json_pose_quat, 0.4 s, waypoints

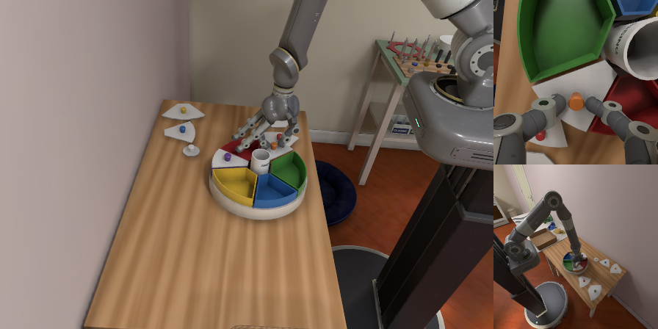R 464 -132 105, 0 0 -100, 93 38 0, 24, tips 0 -25 176, 30 124 158, 0 23 178, -30 121 160. Camera 493 829 812, 4 -76 -65, -99 -13 9
{"arm": {"position": [0.464, -0.132, 0.105], "rotation": [0.000, -0.558, -0.830, 0.002], "gripper": 0.024, "thumb": [0.000, -0.025, 0.176], "index": [0.030, 0.124, 0.158], "middle": [0.000, 0.023, 0.178], "ring": [-0.030, 0.121, 0.160]}}

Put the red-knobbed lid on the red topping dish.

{"arm": {"position": [0.464, -0.132, 0.111], "index": [0.030, 0.124, 0.157], "ring": [-0.030, 0.125, 0.156]}}
